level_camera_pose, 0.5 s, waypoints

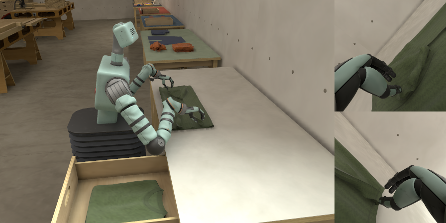R 168 743 1386, 46 89 6, 88 -46 12, 19, tips 13 23 105, 18 55 105, 3 55 105. L 1 730 1869, 30 95 4, -95 30 -11, 20, tips 13 -23 105, 18 -55 106, 3 -55 105. Base. Camera 1594, -1 44 90, 100 2 0
R542686597546589506588454512019t500500500i500500500m500500500 L500682717530595504405530489020t500500500i500500500m500500500 B500500500

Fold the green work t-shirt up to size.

R535680594525597505595474520035t500493500i500507500m500508500 L504674710514599501401514499034t500506500i500493500m500493500
